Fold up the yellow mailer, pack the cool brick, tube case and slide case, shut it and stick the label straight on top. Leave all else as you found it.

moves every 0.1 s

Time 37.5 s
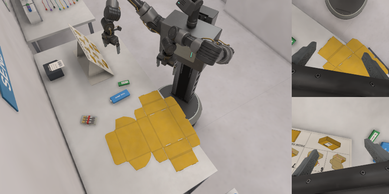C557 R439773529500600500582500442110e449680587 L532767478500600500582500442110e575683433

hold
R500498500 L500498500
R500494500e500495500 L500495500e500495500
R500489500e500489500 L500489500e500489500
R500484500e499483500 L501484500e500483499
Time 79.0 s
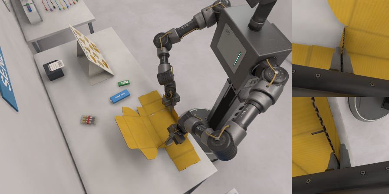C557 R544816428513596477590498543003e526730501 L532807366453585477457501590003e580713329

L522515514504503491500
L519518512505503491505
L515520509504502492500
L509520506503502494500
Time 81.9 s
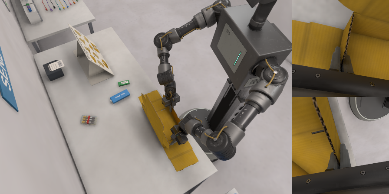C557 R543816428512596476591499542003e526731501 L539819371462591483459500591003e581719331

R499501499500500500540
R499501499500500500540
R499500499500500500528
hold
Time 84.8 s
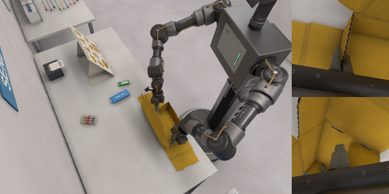C557 R518813424500590455542540582000e520722510 L539819371462591483459500591002e581719331

R469499537499467533500
R470498539501466533500
R470498538503467532500
R466498534505470530500
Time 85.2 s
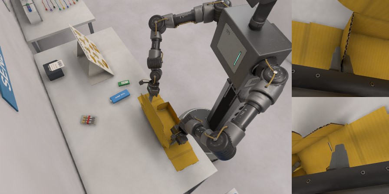C557 R504812441479585451472543586000e517715524 L539819371462591483459500591002e581719331

R462499523505475525500e499493519
R456500503503484518500e501503503
R458500484501492512500
R480500468500497506500
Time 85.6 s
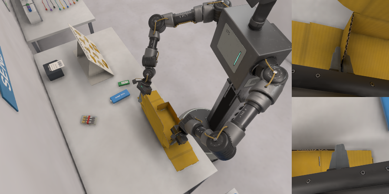C557 R489811443470581449447530579000e517715526 L539819371462591483459500591002e581719331

R507500464500499502500
R528501480
R542502496499499498500 L498506502
R548505497498499497500
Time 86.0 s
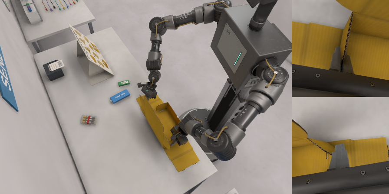C557 R497811436469580449445529578000e518717522 L539819370463591482457500590002e581719331

R545504490499499497500e502507495
R539503477e502505481
R532501467500500500500e504508470
R521501459500501503500e507510461
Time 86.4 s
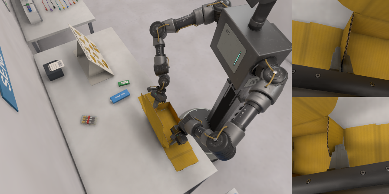C557 R514812426471580448445531578000e519720516 L539819371462591483459500591002e581719331

R508501457501502505500
R496501459501502505500
R490501466501502505500
R491500481
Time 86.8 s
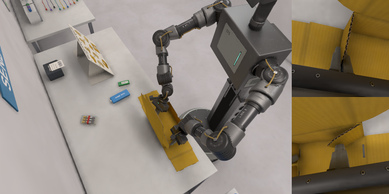C557 R513812411464578450445526579000e523723500 L539819371462591483459500591002e581719331

R496500493
L500506500499500501500
hold
hold
hold
